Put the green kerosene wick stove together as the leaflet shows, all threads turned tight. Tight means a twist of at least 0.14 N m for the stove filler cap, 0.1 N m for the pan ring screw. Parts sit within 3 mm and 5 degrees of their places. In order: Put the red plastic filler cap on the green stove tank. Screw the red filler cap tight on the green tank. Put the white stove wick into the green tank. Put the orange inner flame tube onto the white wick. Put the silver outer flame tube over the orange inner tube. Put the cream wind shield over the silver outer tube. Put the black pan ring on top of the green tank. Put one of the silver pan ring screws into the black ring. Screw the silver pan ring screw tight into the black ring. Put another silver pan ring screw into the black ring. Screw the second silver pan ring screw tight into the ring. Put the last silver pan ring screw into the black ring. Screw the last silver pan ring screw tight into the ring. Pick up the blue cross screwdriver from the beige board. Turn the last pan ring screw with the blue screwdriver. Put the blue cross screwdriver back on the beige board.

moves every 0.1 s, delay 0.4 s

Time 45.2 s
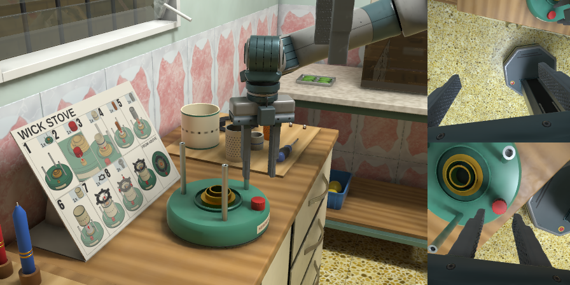C522 R527614487499600500599501517046e544560569 L545540427500600500507500600128e573495350

R506503583500472499500e527500575
R507512586500471499500e534506578
R507515586500471499500
R508516585501471500500
R507516586501471500500
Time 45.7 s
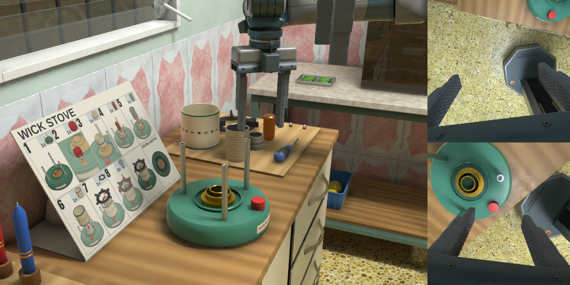C522 R529596502499600500594501534077e546542588 L545540427500600500507500600128e573495350

R507516586501471500500
R507516587501471500500
R507516587501470500500
R507516587501470500500e560497554
R507516586501470500500e561496549
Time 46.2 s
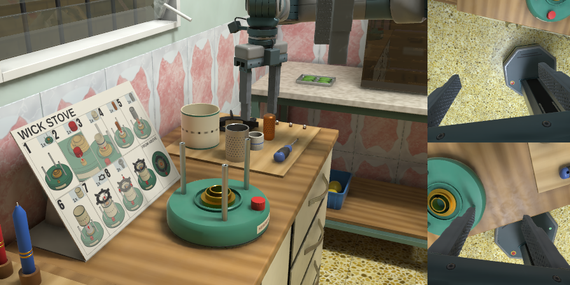C522 R531602535499600500574501567077e563545617 L545540427500600500507500600128e573495350

R506516586501471500500e561495544
R507516586500471500500e560495538
R507518585501471500500e556495532
R506526578501473500500e550497526
R505537568501476500500
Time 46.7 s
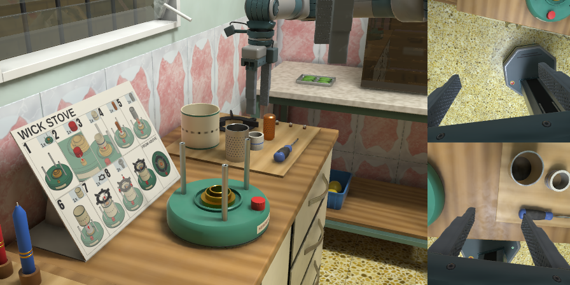C522 R534609571500600500539501592077e587544638 L545540427500600500507500600128e573495350

R504553547501484500500
R503563526
R502559510
R501546502
R501527500
